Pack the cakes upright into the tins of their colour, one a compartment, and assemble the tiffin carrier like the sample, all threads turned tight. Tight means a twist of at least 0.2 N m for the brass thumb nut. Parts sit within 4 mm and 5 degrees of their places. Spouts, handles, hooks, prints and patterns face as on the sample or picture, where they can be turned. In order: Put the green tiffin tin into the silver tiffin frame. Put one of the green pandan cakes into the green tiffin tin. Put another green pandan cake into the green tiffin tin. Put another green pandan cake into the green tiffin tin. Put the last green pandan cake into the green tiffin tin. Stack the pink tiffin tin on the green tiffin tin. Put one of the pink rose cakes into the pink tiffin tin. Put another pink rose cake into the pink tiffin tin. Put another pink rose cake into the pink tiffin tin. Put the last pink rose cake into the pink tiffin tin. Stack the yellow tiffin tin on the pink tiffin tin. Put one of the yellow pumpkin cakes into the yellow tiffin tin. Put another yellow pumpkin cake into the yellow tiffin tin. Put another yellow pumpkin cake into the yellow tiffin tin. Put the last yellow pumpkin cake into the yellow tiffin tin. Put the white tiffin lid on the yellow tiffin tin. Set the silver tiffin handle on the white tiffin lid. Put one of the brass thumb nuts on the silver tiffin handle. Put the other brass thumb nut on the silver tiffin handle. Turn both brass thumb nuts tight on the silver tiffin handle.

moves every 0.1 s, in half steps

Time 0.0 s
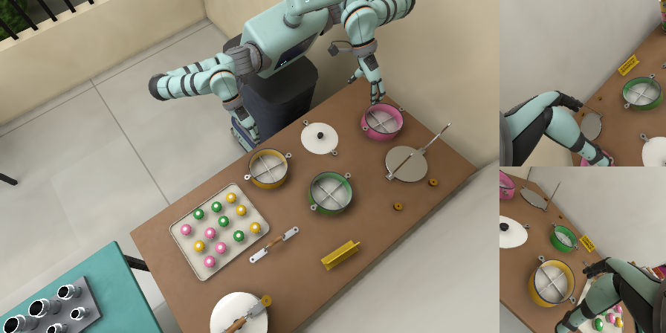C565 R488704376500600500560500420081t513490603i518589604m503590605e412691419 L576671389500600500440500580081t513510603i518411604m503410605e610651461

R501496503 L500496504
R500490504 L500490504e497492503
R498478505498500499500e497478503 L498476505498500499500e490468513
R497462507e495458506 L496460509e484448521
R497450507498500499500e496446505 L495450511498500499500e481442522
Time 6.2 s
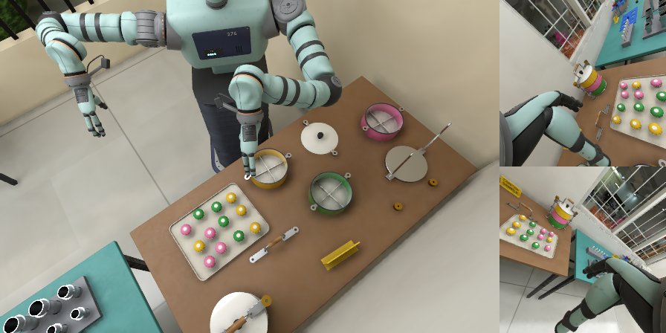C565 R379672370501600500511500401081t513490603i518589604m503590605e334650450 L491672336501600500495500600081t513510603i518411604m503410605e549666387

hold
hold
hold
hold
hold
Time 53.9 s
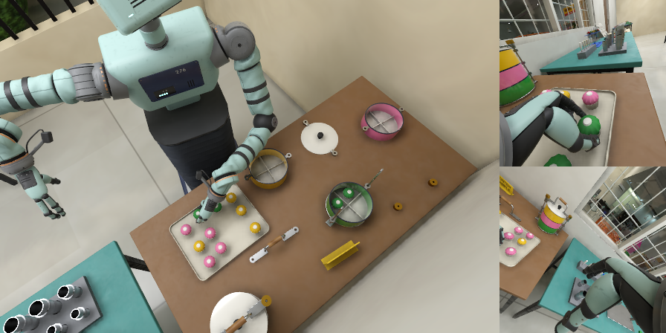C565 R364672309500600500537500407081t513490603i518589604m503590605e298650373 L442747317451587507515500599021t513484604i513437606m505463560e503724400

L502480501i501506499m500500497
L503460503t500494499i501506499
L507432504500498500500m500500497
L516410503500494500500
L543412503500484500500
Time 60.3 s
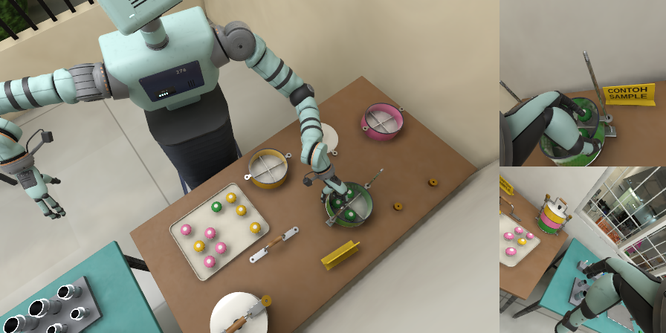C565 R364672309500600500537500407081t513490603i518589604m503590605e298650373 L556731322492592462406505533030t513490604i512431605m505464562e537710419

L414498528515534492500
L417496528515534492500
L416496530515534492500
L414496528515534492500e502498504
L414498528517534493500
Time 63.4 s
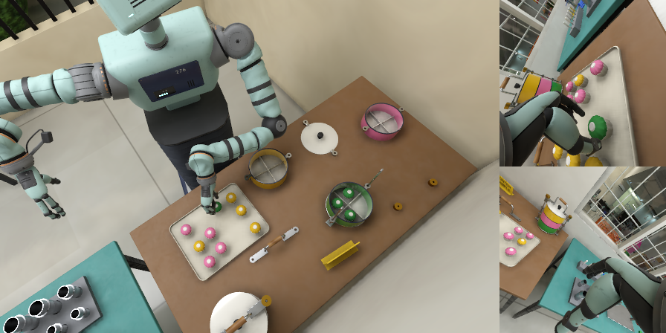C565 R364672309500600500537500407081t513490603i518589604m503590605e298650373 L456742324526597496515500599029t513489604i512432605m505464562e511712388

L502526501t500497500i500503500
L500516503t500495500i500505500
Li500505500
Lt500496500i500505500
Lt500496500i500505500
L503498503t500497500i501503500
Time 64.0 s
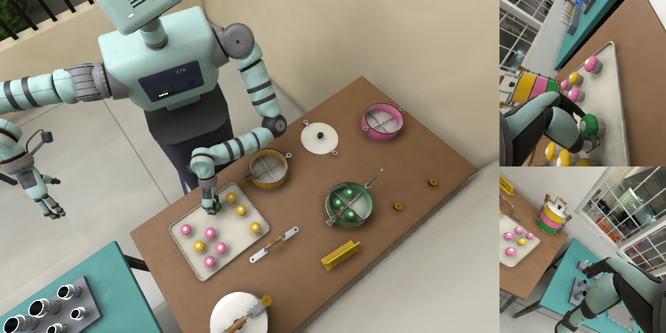C565 R364672309500600500537500407081t513490603i518589604m503590605e298650373 L456746324526597496515500599022t513485604i512437605m505464562e511713389

Lt500495499i501505499m500500498
L500494503m500500497
L500480503t500494499i500506499
L503460503m500500497
L507432504
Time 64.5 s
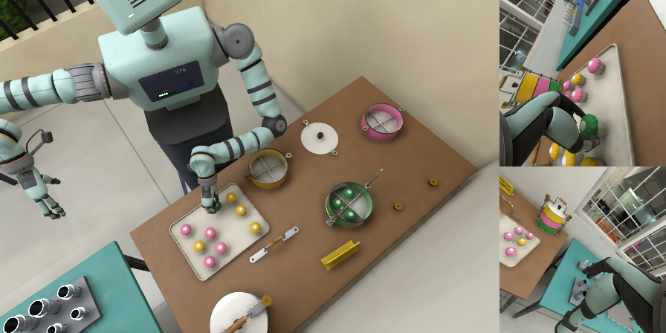C565 R364672308500600500537500407081t513490603i518589604m503590605e298650373 L457742324525597496515500599020t513484604i512439605m505464559e511712388

L519412509m500500498e508482485
L549424519500496500500e533484502
L580446530
L597468535500494500500
L603484537498492499500m500499499
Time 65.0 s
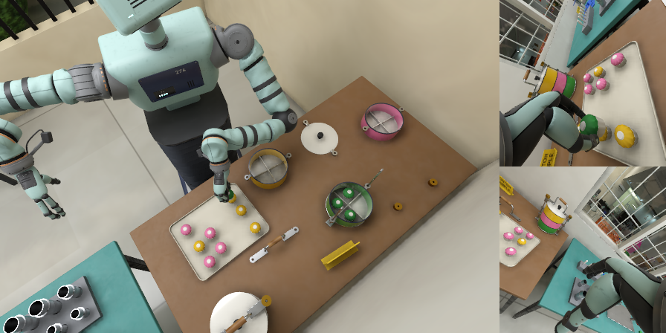C565 R364672308500600500537500407081t513490603i518589604m503590605e298650373 L472726330525597497512500599019t513483604i512439605m505464557e522709393

L603490540500494497500
L605490538501494498500
L606490531500494500500
L608490525500494500500
L607490517501492498500
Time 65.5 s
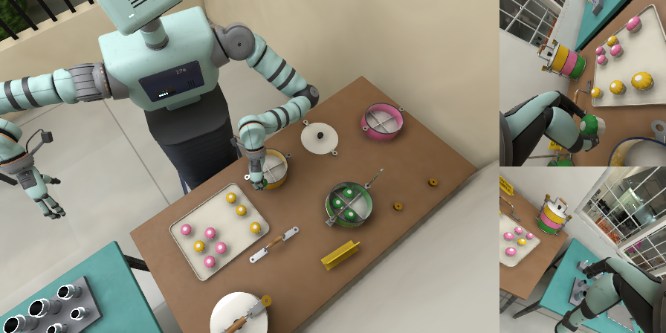C565 R364672309500600500537500407081t513490603i518589604m503590605e298650373 L502723338525597498506501600020t513483604i512439605m505463556e542703414

L608488510501492498500
L609490500500494500500
L607490490500494500500
L605492483500494497500
L605492477498494499500
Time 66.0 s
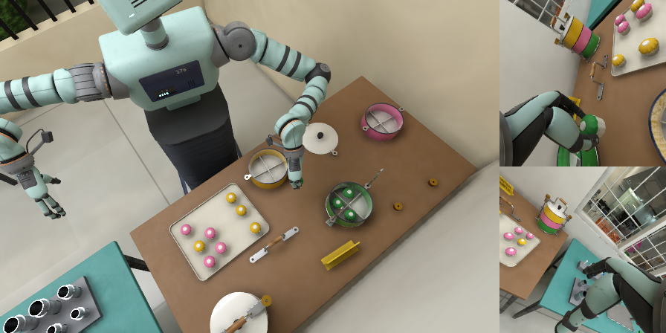C565 R364672309500600500537500407081t513490603i518589604m503590605e298650373 L532721337526597500500500600019t513483604i512440605m505463556e550693426

L606492476498494499500
L605490477498494499500
L603490476500494500500
L605492475500494500500
L605492475500494497500
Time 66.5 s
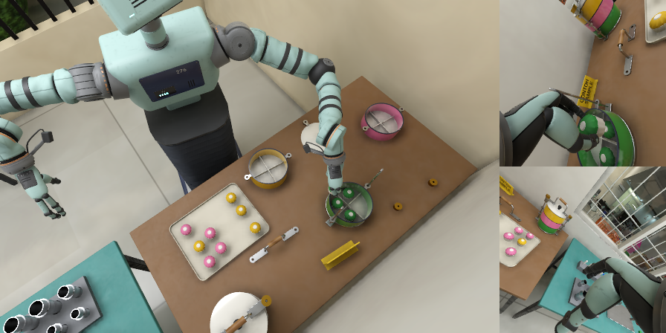C565 R364671309500600500537500407081t513490603i518589604m503590605e298650373 L562720330525597502495500600019t513483604i512440605m505463556e552688425

L602494475500494497500
L595512477498494499500
L584536480498494499500
L553566488
L520586496
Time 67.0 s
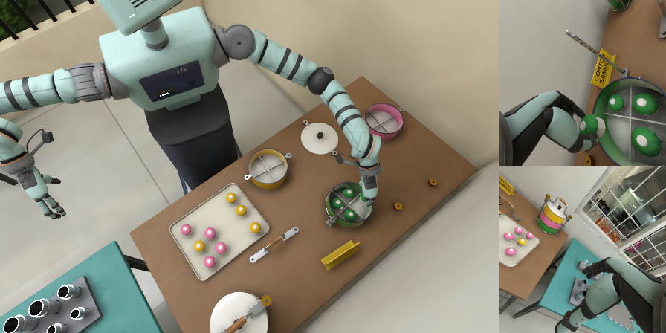C565 R364672309500600500537500407081t513490603i518589604m503590605e298650373 L586728324525597502490500599019t513483604i512440605m505463556e550688415

L501572498
L496546499
L496522502
hold
hold
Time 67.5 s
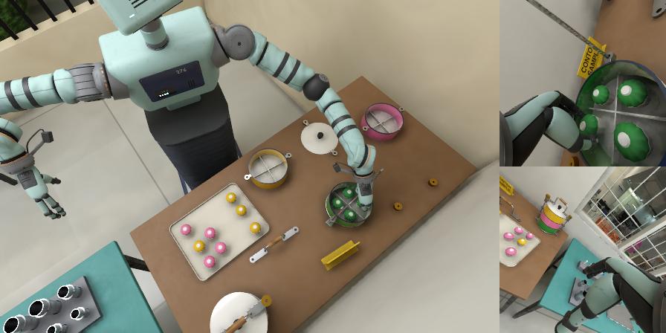C565 R364671309500600500537500407081t513490603i518589604m503590605e298650373 L586739324525597502490500599019t513483604i512440605m505463556e547693414

hold
hold
hold
L497496500
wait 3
L499506502
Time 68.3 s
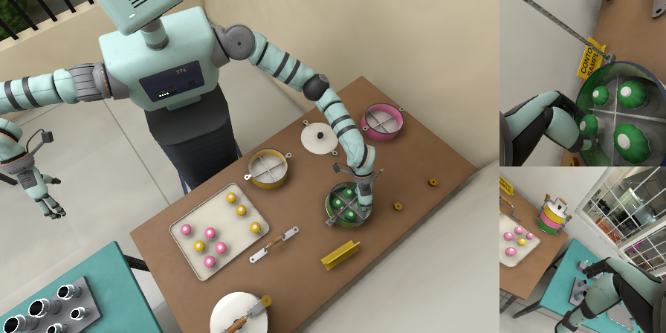C565 R364672309500600500537500407081t513490603i518589604m503590605e298650373 L586739323526597502490500599019t513483604i512440605m505463556e547693413

L497516503
L497518503
L499516502t501496500
Lt500499500i500501500
Lt500501500i500499500
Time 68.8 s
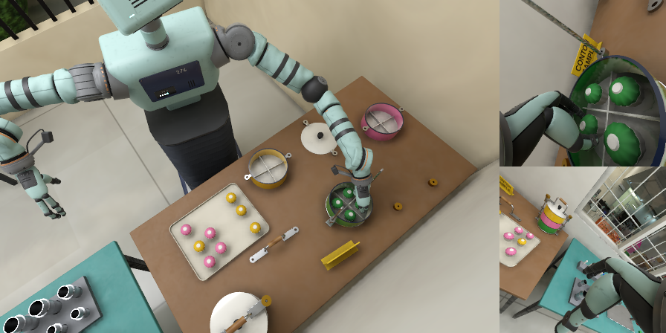C565 R364672309500600500537500407081t513490603i518589604m503590605e298650373 L586744323525597502490500599020t513483604i512439605m505463556e546695413

Lt500501500i500498500
L500496503t500502500i500498500
Lt500503500i500498500
Lt500504500i500497500
Li500497500
Li500497500m500501503
L499492502m500501504
L499476502m500500505
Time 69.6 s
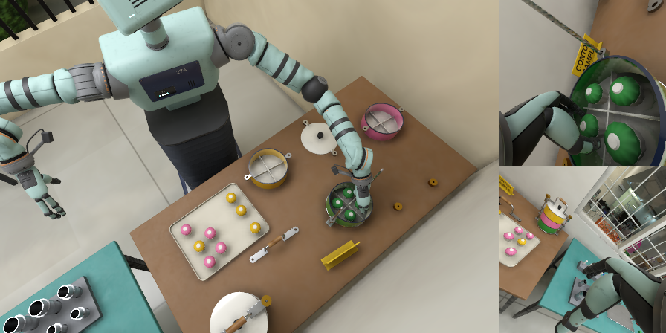C565 R364672309500600500537500407081t513490603i518589604m503590605e298650373 L586743324526597502490500599027t512488604i512434605m505464558e546695413

L499452502i500499500
L499424502m500500502
L500402503
L500390503m500500501
L500388506500496500500
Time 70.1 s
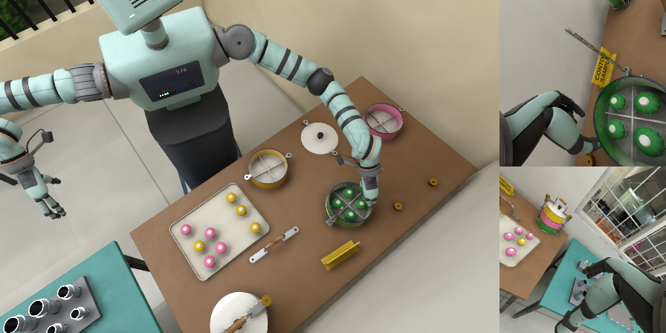C565 R364671309500600500537500407081t513490603i518589604m503590605e298650373 L586722324526597502490500599028t513488604i512433605m505463562e551686415

L504392514500488500500
L510402525500480503500t500496500i500504500
L515422537499470504500t500495500i500505500
L517442544497464503500i500505500
L519460546499464504500t500496500i500505500
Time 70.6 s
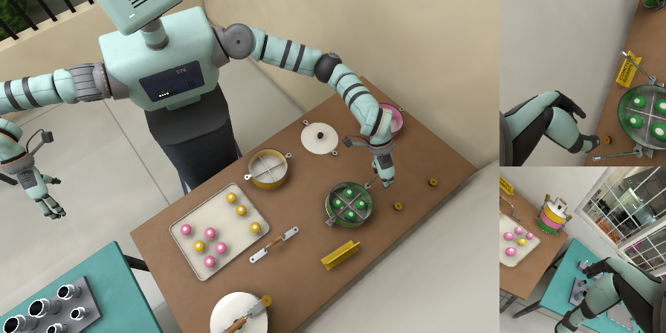C565 R364672309500600500537500407081t513490603i518589604m503590605e298650373 L589699331523597507468501595022t513485604i512437605m505463562e555675419

L520470547499464504500t500496500i500505500
L519476546497462503500
L519482546499462502500t500497500
L519488546500462503500i501503500
L519492546497464503500t500501500i501500500
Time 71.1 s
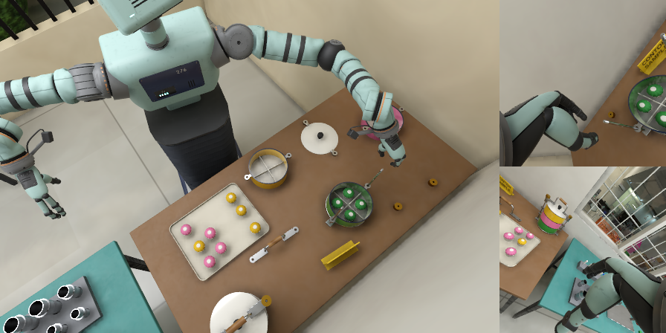C565 R364672309500600500537500407081t513490603i518589604m503590605e298650373 L594693344516598512436501577015t513480604i513442605m505463562e557670426

L517496544497464503500t500499500i500501500
L517500544499462502500t500495499i500505499m500500498
L517506544497462500500t500501500i499500500m500501500
L517512544497462500500t500500501i500499500m500500501
L517514544497462500500t500501501m500500501e499506513
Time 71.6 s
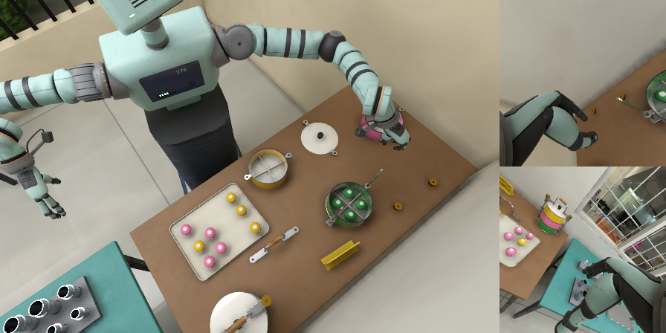C565 R364672309500600500537500407081t513490603i518589604m503590605e298650373 L599695356510598514413502549013t513480604i513443605m505464562e558667433

L517520541496464499500e499508513
L517524541497464497500
L516524543498462499500
L516526543496462499500
L516526543496464499500
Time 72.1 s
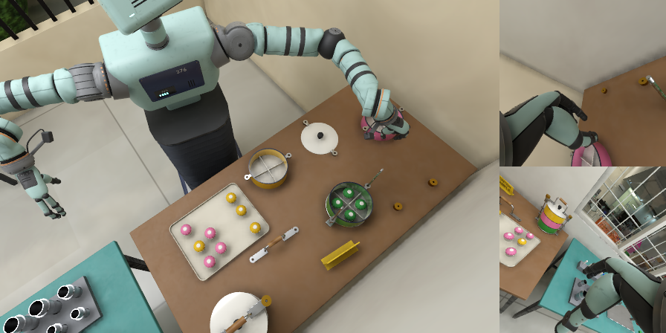C565 R364672309500600500537500407081t513490603i518589604m503590605e298650373 L604702367506599513401504515014t513479605i513443605m505463562e558668437

L514526542496464499500
L514528542497462497500
L517526541498462499500
L517526541497462500500
L516526543496464499500
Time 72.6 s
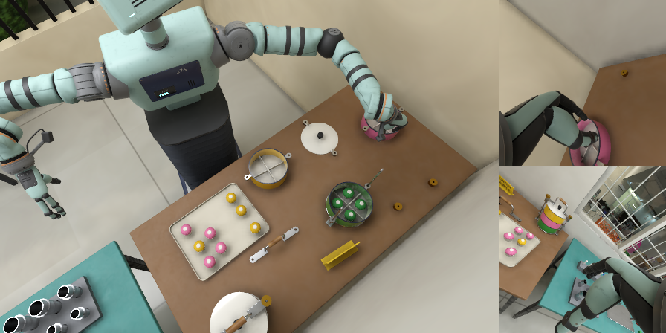C565 R364671309500600500537500407081t513490603i518589604m503590605e298650373 L609711379502599511402505478014t513479605i513443605m505463562e557670439

L516526543496464499500
L516526543497462497500
L514526542497462497500
L514526542496464499500
L515526540496464499500
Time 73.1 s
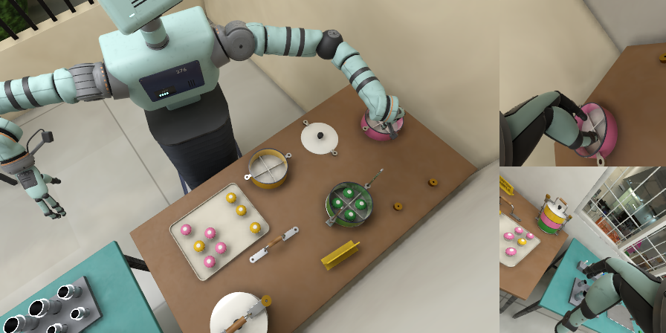C565 R364671309500600500537500407081t513490603i518589604m503590605e298650373 L613719390500600507416504445014t513479605i513443605m505463562e557672440

L516526543496464499500
L516526543497464497500
L514526542497462497500
L514526542496462499500
L514526542496464499500
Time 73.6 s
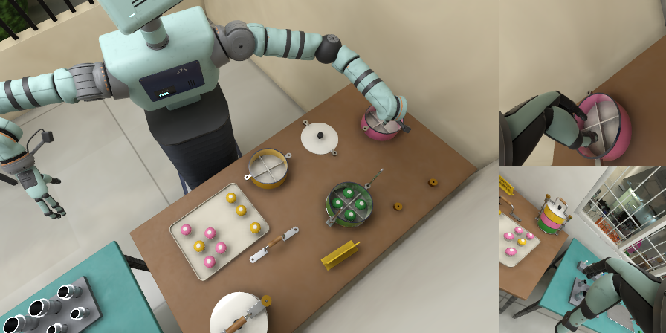C565 R364671309500600500537500407081t513490603i518589604m503590605e298650373 L618727401499600503442502419014t513479605i513443605m505463562e557676438

L517526541497464497500
L515526540497462497500
L512526537498466499500
L508530528498478499500
L504526517498488499500
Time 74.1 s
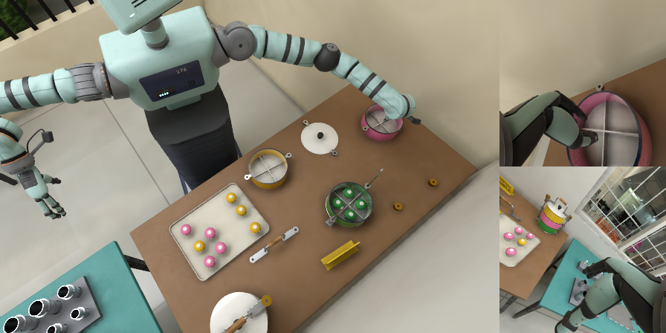C565 R364671309500600500537500407081t513490603i518589604m503590605e298650373 L622736411500600500470500405014t513479605i513443605m505463562e556680433

L501512508498494499500
hold
hold
L499508502500500500500t500498499
L499522502500498500500t500496499i500501500
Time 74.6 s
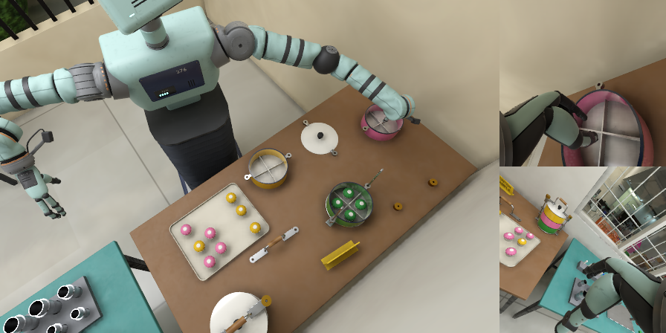C565 R364671309500600500537500407081t513490603i518589604m503590605e298650373 L622739412500600500472500404013t513479605i513443605m505463562e555681431

L499536502t500492498i500505499m500500498
L497542503500498500500t500499500i499500500m499500500
L496536502t500497500i500503500m500500499
L499524502t500502501i500500501m500500501
L499512502t500498501i500504501
